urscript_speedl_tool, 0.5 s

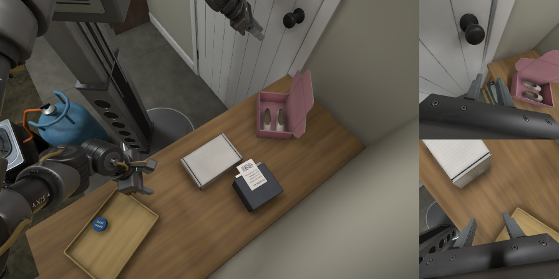R -175 666 163, 29 96 -3, 21 -9 -97, 58. L 192 553 680, 75 66 1, 2 0 -100, 30. Base. Camera 767, 2 91 42, 100 -2 0

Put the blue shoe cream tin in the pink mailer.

speedl(in_tool([-0.221, 0.084, -0.041, -0.23, -0.05, 0.58]), a=5) # right
rq_move(121) # right
speedl(in_tool([0.000, 0.000, 0.000, 0.00, 0.00, 0.00]), a=5) # left
rq_move(185) # left
set_base([0.000, 0.000, 0.000])
